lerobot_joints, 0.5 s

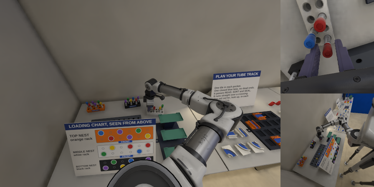R joints 52 95 -101 103 93 -77 -44, 740 -12 876, 0 2 -100, -100 -8 0, 28. Torso joints 668. Base. Camera 253 8 1466, 74 7 -67, 9 -100 0
{"j1.pos": 52.4, "j2.pos": 94.8, "j3.pos": -101.1, "j4.pos": 103.1, "j5.pos": 92.9, "j6.pos": -77.3, "j7.pos": -44.5, "grip.pos": 25, "t1.pos": 668.2, "forward.pos": 0.0, "left.pos": 0.0, "turn_left.pos": 0.0}

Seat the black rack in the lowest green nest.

{"j1.pos": 49.5, "j2.pos": 99.2, "j3.pos": -97.2, "j4.pos": 101.2, "j5.pos": 98.3, "j6.pos": -80.5, "j7.pos": -45.8, "grip.pos": 60, "t1.pos": 666.9, "forward.pos": -0.2, "left.pos": -0.2, "turn_left.pos": 0.0}
